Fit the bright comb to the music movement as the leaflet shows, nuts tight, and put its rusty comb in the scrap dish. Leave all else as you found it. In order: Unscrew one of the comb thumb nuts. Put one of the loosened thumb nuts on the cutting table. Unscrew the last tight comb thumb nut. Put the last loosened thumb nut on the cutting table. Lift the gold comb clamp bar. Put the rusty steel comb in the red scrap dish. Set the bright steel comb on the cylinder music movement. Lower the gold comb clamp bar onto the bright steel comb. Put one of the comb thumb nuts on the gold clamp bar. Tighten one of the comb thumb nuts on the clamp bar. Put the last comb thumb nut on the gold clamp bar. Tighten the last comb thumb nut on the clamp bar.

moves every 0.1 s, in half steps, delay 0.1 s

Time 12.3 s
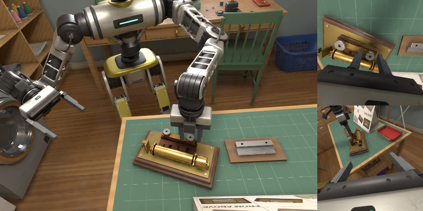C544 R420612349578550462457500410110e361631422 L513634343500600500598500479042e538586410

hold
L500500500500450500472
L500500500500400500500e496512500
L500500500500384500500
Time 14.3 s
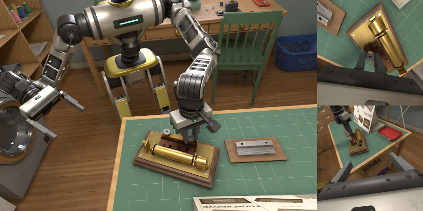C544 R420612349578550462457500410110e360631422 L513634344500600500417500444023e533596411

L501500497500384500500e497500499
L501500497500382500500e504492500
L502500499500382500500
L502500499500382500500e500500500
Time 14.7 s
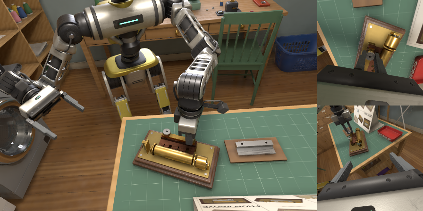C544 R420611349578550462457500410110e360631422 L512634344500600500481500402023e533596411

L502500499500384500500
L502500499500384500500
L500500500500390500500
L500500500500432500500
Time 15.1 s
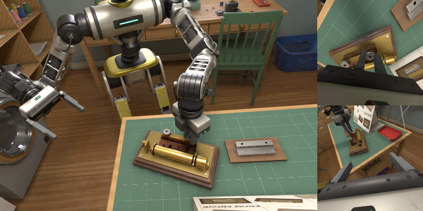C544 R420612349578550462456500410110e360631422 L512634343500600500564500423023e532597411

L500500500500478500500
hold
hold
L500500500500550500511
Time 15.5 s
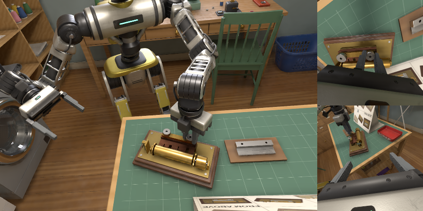C544 R420612349578550462457500410110e360631422 L513634343500600500578500437023e532597411

L500500500500598500500
L500500500500614500500
L500500500500616500500
L500498500500618500500
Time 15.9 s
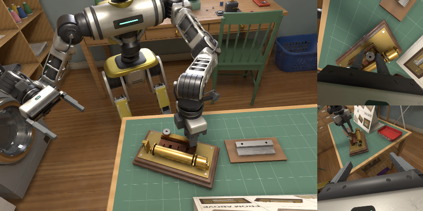C544 R420612349578550462457500410110e360631422 L513634343500600500508500400034e534594410

L500498500500618500500
L500500500500616500500
L500500500500616500500
L500500500501618502500
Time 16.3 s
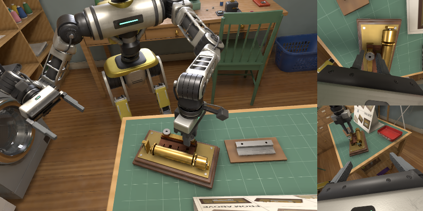C544 R420612349578550462457500410110e360631422 L513634343500600500435500424034e536592410

L500500500501618502500
L500500500500616500500e503496501
L500500500500616500500
L500500500500616500500
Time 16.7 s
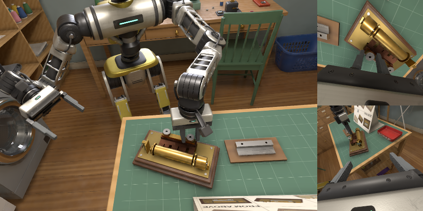C544 R420612349578550462457500410110e360631422 L512634344500600500401500514034e537590410

L502500499500616500500
L500500500498616501500
L500500500500616500500
L500500500500618500500
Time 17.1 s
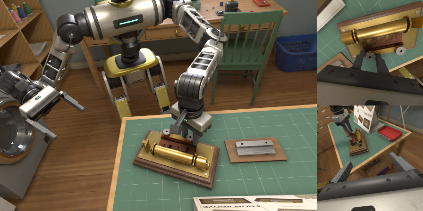C544 R420612349578550462457500410110e360631422 L513634344500600500449500586034e538587410

L500500500500618500500
L500500500500616500500
L500500500500616500500
L500500500500616500500e500500500
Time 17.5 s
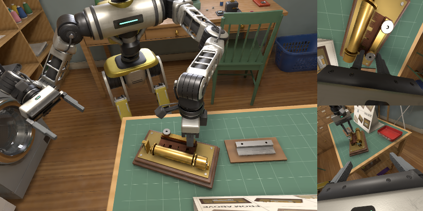C544 R420612349578550462457500410110e361631422 L513634343500600500535500594034e539585410

L500498500500618500500
L500500500500618500500
L500500500500616500500
L500500500500616500500
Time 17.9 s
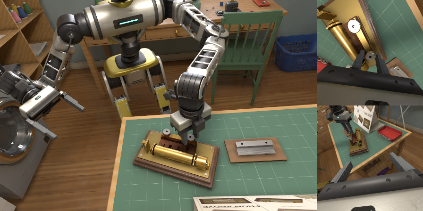C544 R420612349578550462457500410110e361631422 L513634343500600500595500531034e540584410

L500500500500608500500
L500500500500566500500
L500500500500522500500
L500500500500504500500
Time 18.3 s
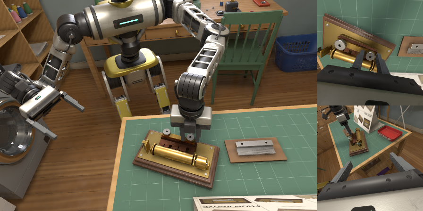C544 R420612349578550462457500410110e361631422 L513634344500600500598500480034e540583410

hold
hold
L500500500500450500479
L500500500500400500500
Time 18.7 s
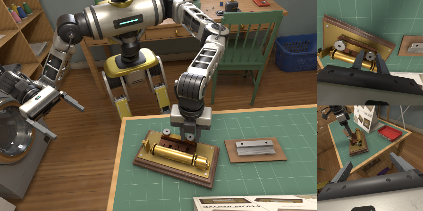C544 R420612349578550462457500410110e361631422 L513634343500600500600500494025e540583410

L500500500500384500500
L500500500500384500500e496514500
L500500500500384500500
L500500500500382500500
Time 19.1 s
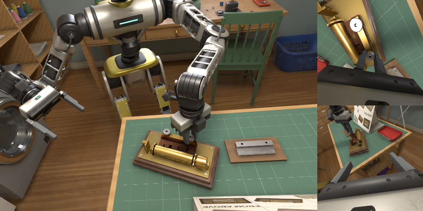C544 R420612349578550462457500410110e361631422 L513634344500600500575500566023e539585410

L500500500500382500500
L500500500500384500500
L500500500501384502500
L500500500501382502500
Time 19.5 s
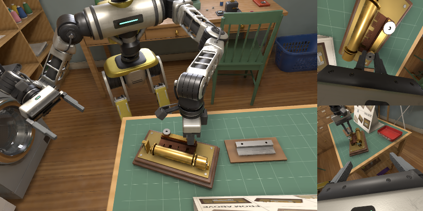C544 R420612349578550462457500410110e361631422 L513634344500600500496500600023e539586410

L500500500500382500500
L499500498500384500500
L499500498500384500500e494512500
L499500498500384500500
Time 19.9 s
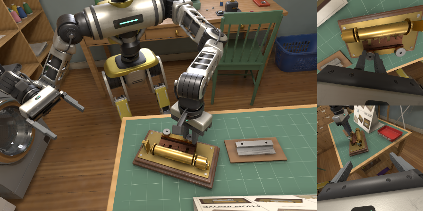C544 R420612349578550462457500410110e361631422 L513634344500600500419500559023e538587410

L500500500500384500500
L500500500500382500500
L499500498500382500500
L499500498500384500500
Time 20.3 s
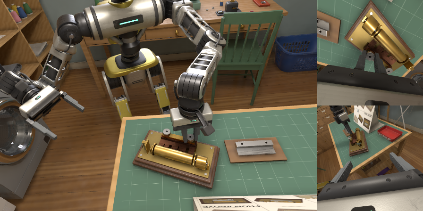C544 R420612349578550462457500410110e360631422 L513634344500600500407500463023e537590410

L499500498500384500500e490516502
L500500500500382500500
L500500500500382500500
L500500500500384500500
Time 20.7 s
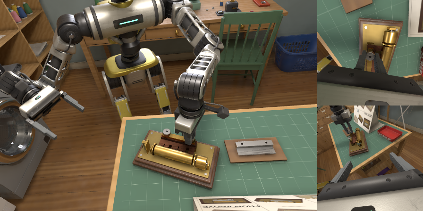C544 R420612349578550462457500410110e360631422 L513634344500600500471500404023e535593411

L500500500500384500500
L500500500500384500500
L500500500500382500500
L500500500500390500500e487516499
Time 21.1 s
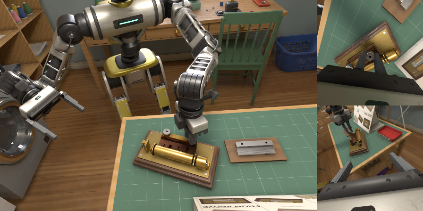C544 R420612349578550462457500410110e360631422 L513634344500600500556500417023e534595411

L500500500500434500500
L500500500500478500500
hold
hold
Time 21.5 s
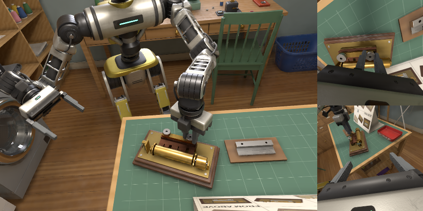C544 R420612349578550462457500410110e360631422 L513634344500600500578500437023e532597411

L500500500500550500511
L500500500500600500500
L500500500500616500500
L500500500500616500500
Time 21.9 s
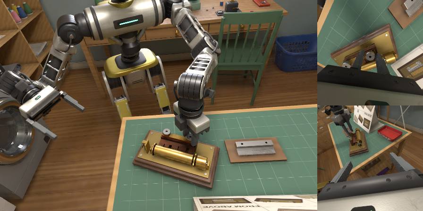C544 R420612349578550462457500410110e360631422 L513634344500600500540500408034e533595410

L500500500500616500500
L500500500500616500500
L500498500500616500500
L500500500500618500500
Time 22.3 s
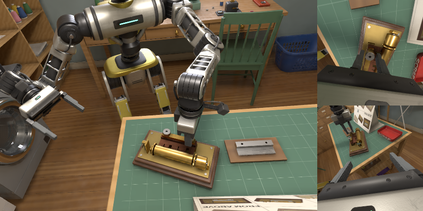C544 R420612349578550462457500410110e360631422 L513634343500600500454500411034e536592410

L500500500500618500500e503496501
L500500500500616500500
L500500500500616500500
L502500499500616500500
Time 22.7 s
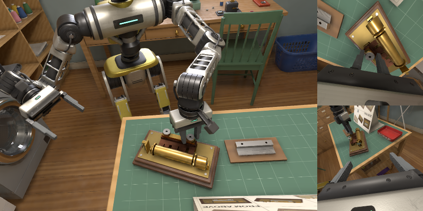C544 R420612349578550462457500410110e361631422 L513634344500600500400500492034e537590410

L500500500500616500500
L500500500500616500500
L500498500501618502500
L500500500501618502500
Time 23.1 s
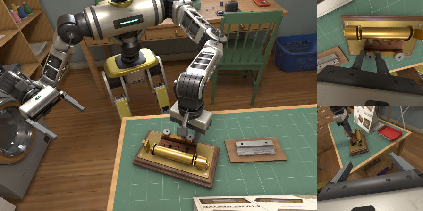C544 R420612349578550462457500410110e361631422 L513634344500600500431500573034e538587410

L500500500500616500500
L500500500500616500500
L500500500500616500500e500500500
L500500500500616500500
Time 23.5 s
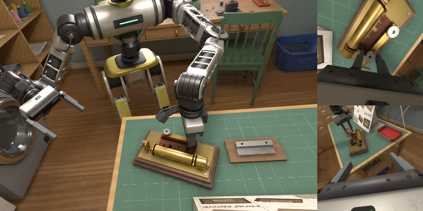C544 R420612349578550462457500410110e360631422 L513634343500600500513500599034e539586410

L500500500500618500500
L500500500500618500500
L500500500500616500500
L500500500500616500500
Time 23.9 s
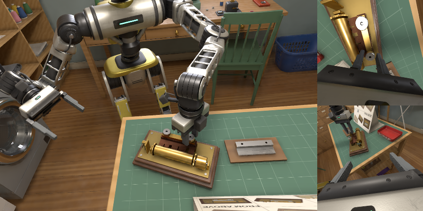C544 R420612349578550462457500410110e360631422 L512634344500600500580500561034e539585410

L500500500500616500500
L500500500500608500500
L502500499500568500500
hold
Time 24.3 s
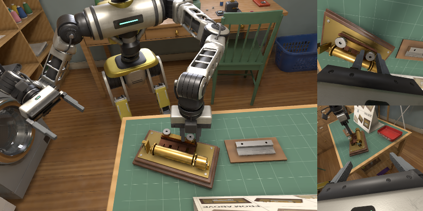C544 R420612349578550462457500410110e360631422 L513634344500600500598500481034e540583410

hold
L500500500500500500500
hold
hold
L500500500500450500479
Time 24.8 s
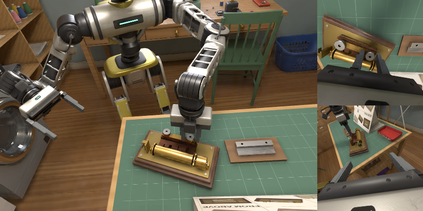C544 R420612349578550462457500410110e360631422 L513634343500600500598500479034e540583410

L500500500500400500500
L498500501500384500500e496514500
L500500500500384500500
L500500500500384500500
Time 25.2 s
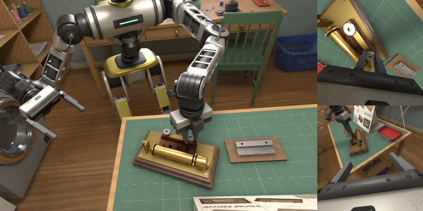C544 R420612349578550462457500410110e360631422 L513634343500600500588500548023e540584410

L500500500500382500500
L498500501500382500500
L498500501500384500500
L498500501500384500500
